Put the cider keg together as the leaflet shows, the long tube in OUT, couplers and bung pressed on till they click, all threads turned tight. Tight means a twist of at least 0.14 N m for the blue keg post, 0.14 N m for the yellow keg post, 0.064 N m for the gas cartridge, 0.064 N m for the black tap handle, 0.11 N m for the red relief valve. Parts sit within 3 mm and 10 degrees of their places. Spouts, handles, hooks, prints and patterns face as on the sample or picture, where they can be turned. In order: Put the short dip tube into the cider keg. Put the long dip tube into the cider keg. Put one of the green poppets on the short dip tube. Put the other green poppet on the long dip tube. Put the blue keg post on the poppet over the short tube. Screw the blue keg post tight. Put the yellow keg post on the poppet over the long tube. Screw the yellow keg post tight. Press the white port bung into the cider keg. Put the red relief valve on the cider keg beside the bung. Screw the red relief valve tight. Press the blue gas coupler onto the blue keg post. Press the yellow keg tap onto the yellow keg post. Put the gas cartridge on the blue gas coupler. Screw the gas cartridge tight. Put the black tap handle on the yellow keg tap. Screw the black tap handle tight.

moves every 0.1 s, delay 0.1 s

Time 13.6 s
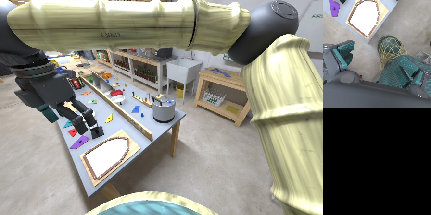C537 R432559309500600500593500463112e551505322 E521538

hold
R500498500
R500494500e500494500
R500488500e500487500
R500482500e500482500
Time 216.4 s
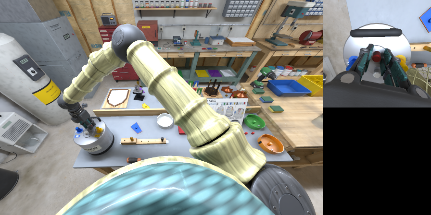C548 R374660354500600500598500481029e472532352 E480548

R500500500500447500500e511519516
R500500501500446500500
R501501500500447500500e509517512
R500500499501448499500e509518511
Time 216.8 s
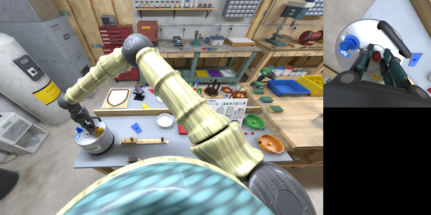C548 R374660354500600500581500559029e477540358 E480548

R500499499501448500500
R500500500500448500500e507515509
R500500500500450500500
R500501500500453500500
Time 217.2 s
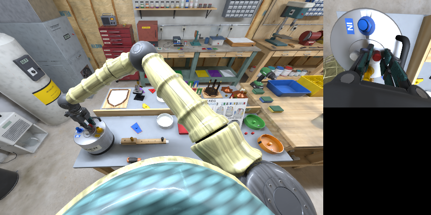C548 R374660354500600500505500600029e481548364 E480548

R500500499501454500500
R500500499501452500500
R500500500500450499500e505512505
R500500501500449499500
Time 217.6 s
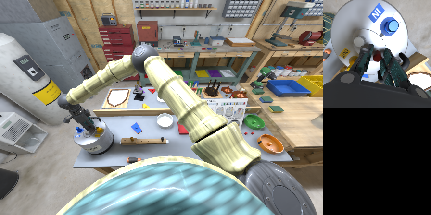C547 R374660354500600500444500583029e482550365 E480548

R500500500500448500500e505512505
R500500499501448500500e506511505
R500500499501448500500
R499499500500448500500e504511504
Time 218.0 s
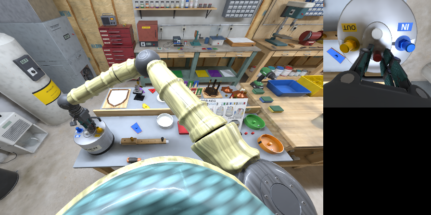C547 R374660354500600500402500519029e484556367 E480548

R500500500500449500500
R501501501500449500500e505511504
R500499500500448500500
R500500499500449500500e502508502
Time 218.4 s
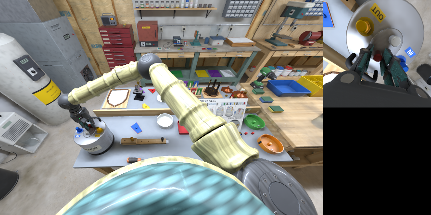C547 R374660354500600500418500443029e486560369 E480548

R500500499501450500500e504509503
R500500499501459500486
R500500501500476500500
R500500500500489500500
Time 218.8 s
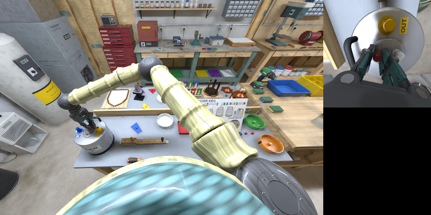C547 R373660354500600500472500404019e487564369 E480548

hold
hold
R501500500500501500496
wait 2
R501500500500521500500e500500500
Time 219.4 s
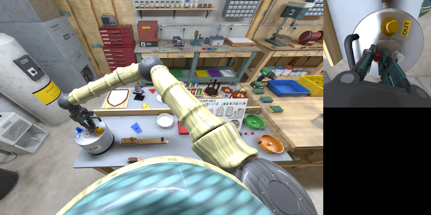C547 R374660354500600500475500403018e487563370 E480548

R501500500500543500500
R501500500500551500500e497494498
R501500500499551500500
R501500500499551500500e497494498
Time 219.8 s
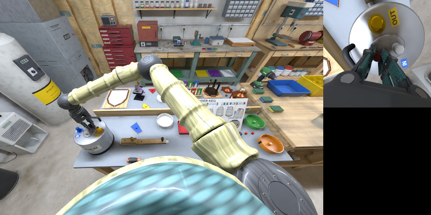C547 R374660354500600500424500434018e486561369 E480548

R501500500500551500500
R501500500500551500500e497491497
R500500500499551500500
R501500500499551500500e497491497
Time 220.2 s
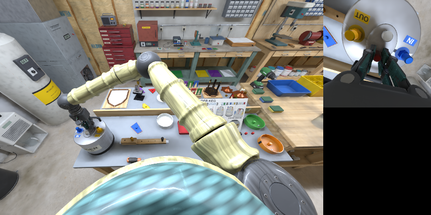C547 R374660354500600500400500496018e485558368 E480548

R501500500500551500500
R501500500500551500500e496489496
R500500500500551500500
R501500500500551500500e496488495
